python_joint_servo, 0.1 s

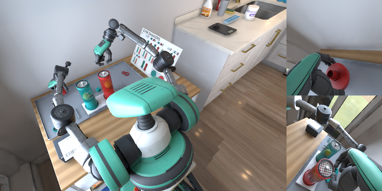R joints 132 24 -71 61 123 -96 -39, 575 -47 270, -2 2 -100, -1 100 2, 5, tips 17 32 106, 18 62 108, 7 43 74, -10 41 66, -22 39 59. L joints 123 15 -104 38 72 -79 70, 794 233 53, -1 -1 -100, -71 -71 1, 71, tips 15 -5 125, 24 -91 126, 6 -91 125, -10 -42 56, -22 -41 51. Torso joints 84. Base. Camera -116 193 786, 53 -39 -75, -61 -79 -2
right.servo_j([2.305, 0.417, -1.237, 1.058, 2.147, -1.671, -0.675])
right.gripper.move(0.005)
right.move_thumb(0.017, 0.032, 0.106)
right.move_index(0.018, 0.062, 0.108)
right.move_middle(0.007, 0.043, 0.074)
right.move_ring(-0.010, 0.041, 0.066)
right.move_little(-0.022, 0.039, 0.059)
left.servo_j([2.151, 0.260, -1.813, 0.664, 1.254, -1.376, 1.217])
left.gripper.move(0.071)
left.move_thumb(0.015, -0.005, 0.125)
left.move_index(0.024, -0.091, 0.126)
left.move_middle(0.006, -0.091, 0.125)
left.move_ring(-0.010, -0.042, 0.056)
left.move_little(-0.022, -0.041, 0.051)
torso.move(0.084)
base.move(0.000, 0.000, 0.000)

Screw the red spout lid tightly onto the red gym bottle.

right.servo_j([2.303, 0.428, -1.233, 1.062, 2.147, -1.677, -0.678])
right.gripper.move(0.006)
right.move_thumb(0.017, 0.033, 0.106)
right.move_index(0.017, 0.062, 0.108)
right.move_middle(0.006, 0.043, 0.074)
right.move_little(-0.021, 0.039, 0.059)
left.servo_j([2.163, 0.269, -1.810, 0.692, 1.253, -1.391, 1.229])
left.gripper.move(0.056)
left.move_thumb(0.017, -0.037, 0.121)
left.move_index(0.022, -0.072, 0.125)
left.move_middle(0.006, -0.075, 0.123)
left.move_ring(-0.011, -0.042, 0.056)
left.move_little(-0.021, -0.041, 0.051)
